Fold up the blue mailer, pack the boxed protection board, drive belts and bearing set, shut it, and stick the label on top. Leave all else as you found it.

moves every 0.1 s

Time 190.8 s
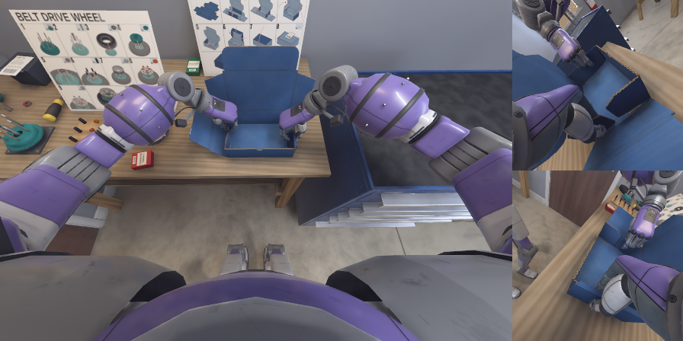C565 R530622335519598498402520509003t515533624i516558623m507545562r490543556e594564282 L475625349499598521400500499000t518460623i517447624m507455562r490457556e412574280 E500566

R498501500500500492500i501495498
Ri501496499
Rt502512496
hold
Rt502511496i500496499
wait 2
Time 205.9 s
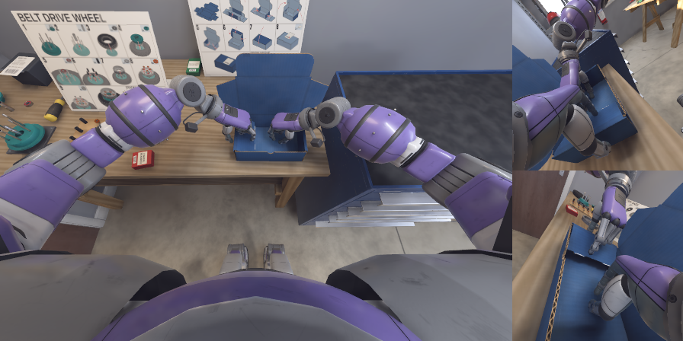C565 R518630339488599505410487542005t517532622i516559624m507545565r490542558e594572275 L487621333505600500400505495037t515489624i514418625m506457574r490460566e410572282 E500566

L495504502t500495500i501507500m500500497
Rt498500501i500499500 L495504501t500496500i501506500m500500497r500500497
Rt497491504i499506502m500499505r500499505 L496504500t500494499i501508499m500500497r500500497
Rt497488505 Lm500500497
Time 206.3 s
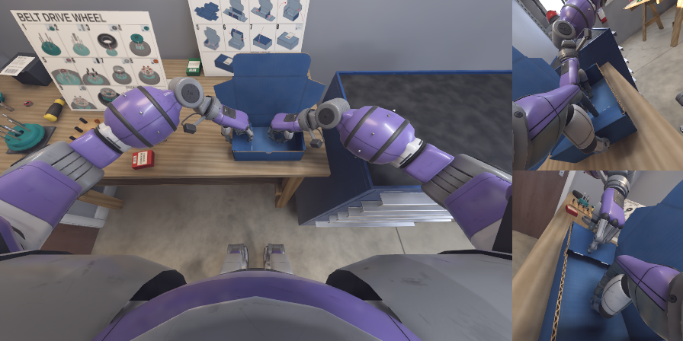C565 R518630339488599506410487542000t517539620i516559624m507545565r490542558e594573274 L485622333504600500400504494029t515482624i515421625m506456570r490459562e410572281 E500566

Rt497486505i499506501r500499506 Lt501495499i501509499m500500497r500500497
Rt496485505i500501500m499500502r500499505 Lt501496500m500500497r500499497
Rt496485504m499500502 Lt501496500m500500497
Rt496483504m500500502 Lt501495500i500507500m500499498
